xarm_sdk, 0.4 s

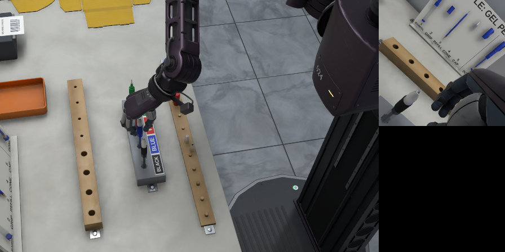R 520 -78 132, 0 0 -100, 100 -2 0, 14, tips 13 26 105, 20 53 106, 6 53 106, -8 34 55, -18 33 50. Base. Camera 670 664 1146, -21 -57 -80, -96 27 6
arm.set_servo_cartesian([520.1, -77.7, 131.6, -179.8, 0.2, 89.1])
arm.set_gripper_position(149)
arm.move_thumb(13.0, 25.8, 104.8)
arm.move_index(19.6, 52.5, 105.6)
arm.move_middle(5.8, 52.5, 105.7)
arm.move_ring(-7.9, 34.0, 54.8)
arm.move_little(-18.2, 32.6, 49.6)
base.move(0.0, 0.0, 0.0)

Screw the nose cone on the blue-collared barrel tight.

arm.set_servo_cartesian([506.2, -112.7, 131.5, -179.9, 0.0, 91.2])
arm.set_gripper_position(145)
arm.move_thumb(13.1, 26.4, 104.7)
arm.move_index(19.6, 52.5, 105.7)
arm.move_middle(5.8, 52.4, 105.7)
arm.move_ring(-7.9, 34.0, 54.9)
arm.move_little(-18.1, 32.3, 49.4)
base.move(0.0, -0.1, 0.0)
